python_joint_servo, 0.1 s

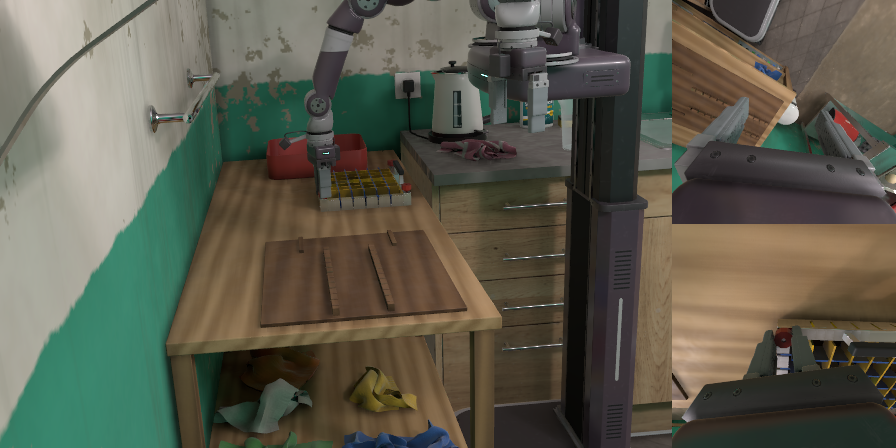R joints 0 70 19 70 0 21 168, 501 -186 51, 0 0 -100, 22 -98 0, 25. L joints 63 -3 39 115 0 30 -42, 187 434 317, -1 0 -100, -35 94 0, 94. Torso joints 920. Base. Camera 567 1740 571, -5 -95 -30, -100 7 -6
right.servo_j([-0.006, 1.228, 0.325, 1.214, 0.001, 0.375, 2.925])
right.gripper.move(0.025)
left.servo_j([1.097, -0.054, 0.679, 2.004, -0.005, 0.517, -0.734])
left.gripper.move(0.094)
torso.move(0.920)
base.move(0.000, 0.000, 0.000)

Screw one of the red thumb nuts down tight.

right.servo_j([-0.006, 1.227, 0.327, 1.213, -0.002, 0.376, 2.719])
right.gripper.move(0.040)
left.servo_j([1.097, -0.054, 0.679, 2.004, -0.004, 0.517, -0.735])
